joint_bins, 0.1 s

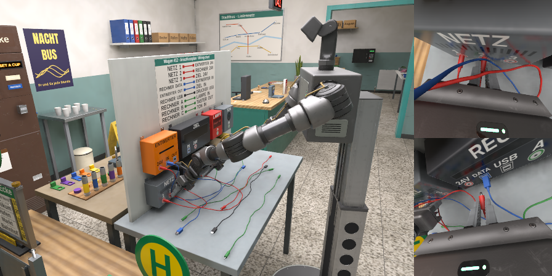R joints 31 13 -58 87 0 -69 84, 604 -69 947, 65 4 -75, -30 -90 -31, 11. L joints 62 6 -96 46 -28 -38 87, 726 110 915, 64 6 -76, -31 -89 -33, 12. Torso joints 934. Base. Camera 326 1295 1622, 18 -93 -32, -98 -18 -3

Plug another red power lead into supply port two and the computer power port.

128 128 128 128 128 128 128 1 128 130 128 132 128 126 129 0 128 128 128 128
